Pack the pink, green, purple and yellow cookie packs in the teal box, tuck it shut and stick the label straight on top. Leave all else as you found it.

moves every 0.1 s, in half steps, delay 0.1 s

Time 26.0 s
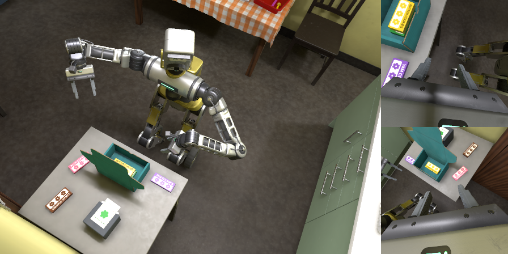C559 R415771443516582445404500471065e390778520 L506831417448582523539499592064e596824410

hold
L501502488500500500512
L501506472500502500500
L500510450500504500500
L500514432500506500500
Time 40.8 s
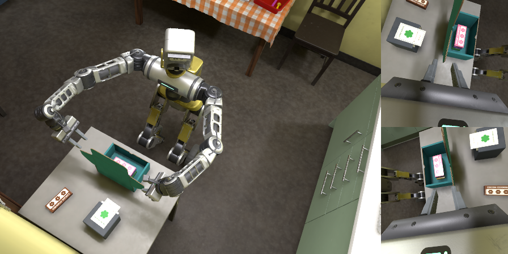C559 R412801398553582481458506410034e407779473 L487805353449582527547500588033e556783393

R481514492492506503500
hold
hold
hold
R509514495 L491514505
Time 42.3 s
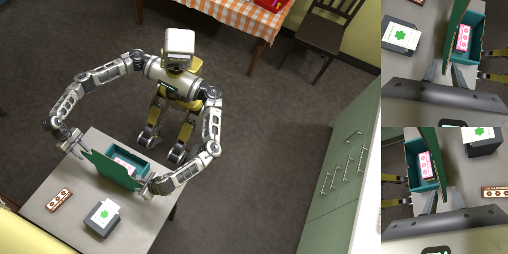C559 R414817392551582473453500412034e404789474 L479817358449582527547500588033e556791393

hold
hold
hold
hold
R500498504498510500500 L500500504500490500500
R503500506498520500500 L503500506498480500500
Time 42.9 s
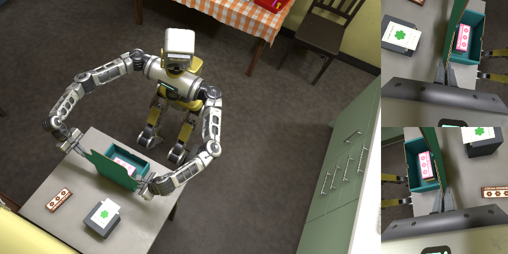C559 R415817392551582473453500412003e404789474 L479817358449582527546500589003e556791393

R505500509500528500500 L505500509498470500500
R507500509500534500500 L505500511500464502500
R507500511500536500500 L503500512500464500500
R507500511500536500500 L504500514500466500500
R509498511500538500500 L504498516500464500500
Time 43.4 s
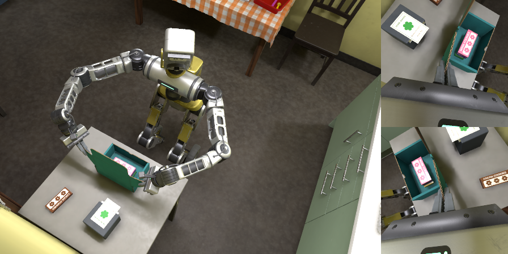C559 R416817394541582459430500429003e397791485 L480817361444582510519501598004e568794393

R513498510500538500500 L502498516500462502500
R513498510500538498500 L500498516500462500500
R513500508502538498500e489490526 L500500516502462500500
R515500508502538500500e492482521 L498500516502462500500
R515500508500538500500e495486513 L498500516500462500500
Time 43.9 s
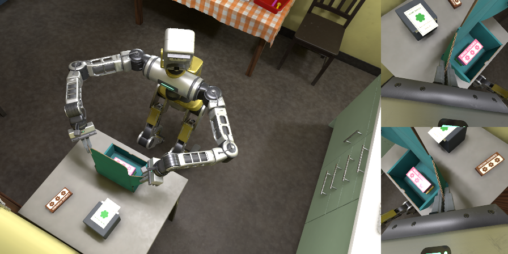C559 R419817397525582448410500457004e393790494 L481817365443582491485500599004e576794394

R515498506500538500500 L496500517500462500500
R515498504500538498500 L496500515500462500500
R517498504500538498500 L496498515500462500500
R517500504500538500500 L494500515500462500500e490484499
R516500502500538500500 L492500513500460500500
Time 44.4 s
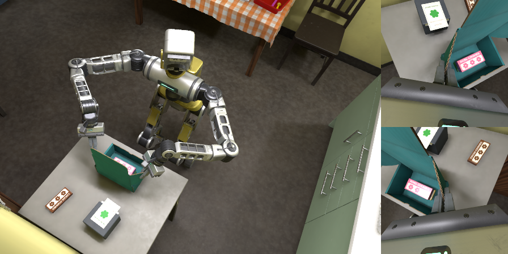C559 R424817399505582443400500490003e393787495 L480817369450582472452501588004e576792394

R516500500500538498500 L492500513500460500500
R516502500502538498500 L490500513500462500500
R516500498502538500500 L490500513500462500500
R516500498500538500500 L489500511500462500500
R516500496500538500500 L489500509500462500500
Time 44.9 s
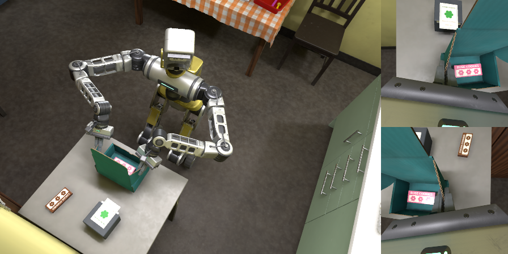C559 R428817398486582445403500525003e396784489 L477817373462582456425501566004e569789393

R516500496500538500500 L487500510500462500500
R516500496498536500500 L487500510500464500500
R514502498494530501500 L491502511496470502500
R512506503488524503500 L495506511491476507500
R511510509481516510500 L502510514481486510500
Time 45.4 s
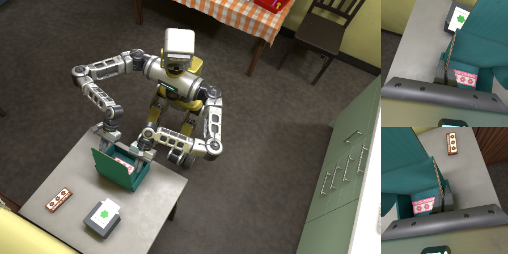C559 R432817397469580449415501553003e401782479 L474817375476580445408500540004e557788393

R510516515475506513500 L506516517473494513500
R508520519470500516500 L510520519470498516500
R508522519468500518500 L510522519468500516500
R508524517468502518500 L510524517468500516500
R508526515468502516500 L508526515468500516500e502522502
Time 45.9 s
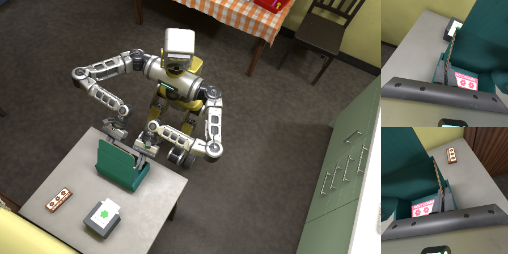C559 R435822402456559432417504556003e400786481 L476822380469559426407497537004e559792393

R508526513470500516500e502520496 L506526513468498518500e492504501
R509526511472500516500e515468478 L504526514470500516500e475460497
R509524507475500513500e537408457 L503522512475500513500e454410504
R505520505479500511500e563380442 L503518506479500511500e433390514
R501516506485500508500e568402447 L504514502485498508500e434414520
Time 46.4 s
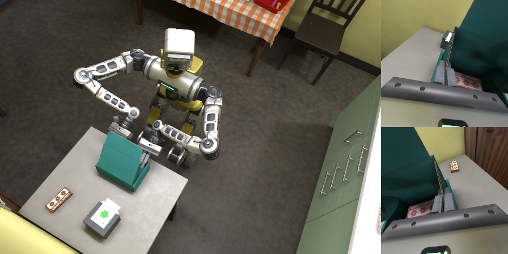C559 R437828404450532420416507555003e403782476 L477828383462532413408493538003e555786393

R498510504489502505500e556440461 L504510500491498505500e450446518
R498506502494502503500e534472480 L502506500494498503500e471474510
Le487490506
hold
L500500500500500500497
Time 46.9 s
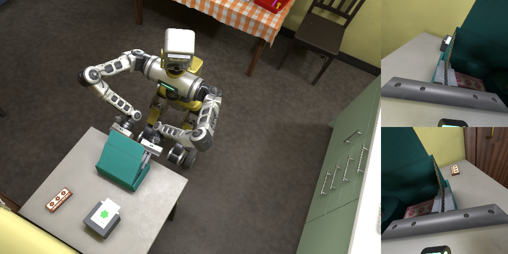C559 R437830405449524417416508554003e415767468 L478830384461524411408492538003e544773397

hold
hold
L500500500500500500507
hold
hold
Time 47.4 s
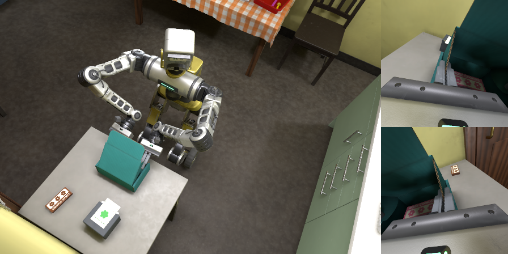C559 R437830405449524418416508554003e415767468 L478830384461524411408493539002e544773397

hold
hold
R498502500500500500523
hold
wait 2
R502496502502500498500
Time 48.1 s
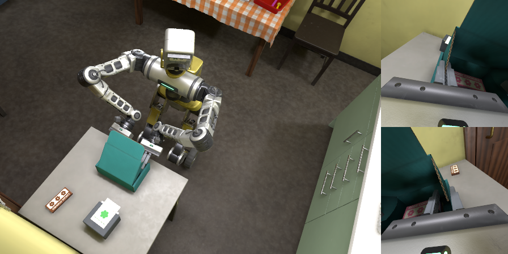C559 R436830405449524418416508554026e415767468 L478830384461524411408493539002e544773397

R505492507506498497500
R510484517510492497500
R516474528518486496500
R515466537526482495500
R506470535530480494500
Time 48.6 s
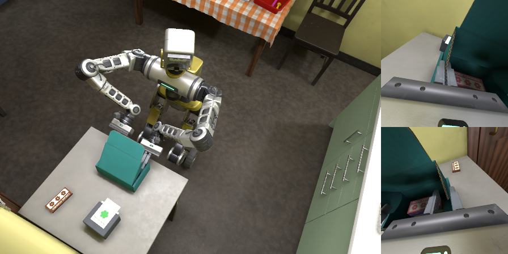C559 R439826410456534417413505549026e412762473 L478830384461524411408492539002e544773397

R489478529531478492500e446476603
R464488522531478492500e430510621
R443488513530476494500e435528627
R436468504526474499500e451532623
R443446493521470504500e469528596
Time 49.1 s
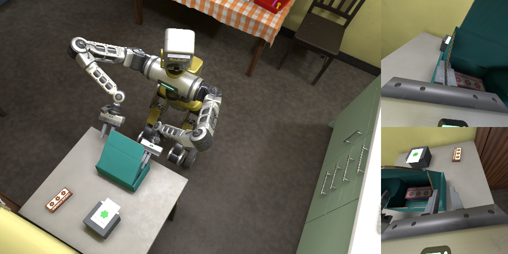C559 R431820416475559423405499530026e399758501 L478830384461524411408493538002e544773397

R466436472517466504500e490506550
R492438451512462503500
R517444440510462503500
R529452440510462501500
R539462443510462499500
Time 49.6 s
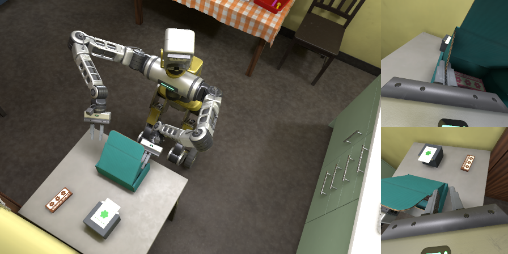C559 R427804405498568427400495498026e396758511 L478830384461524411408493538002e544773397

R546470446508462497500
R550476452508462497500
R555480457508462497540
R558482461508462497540
R558486463508462497540
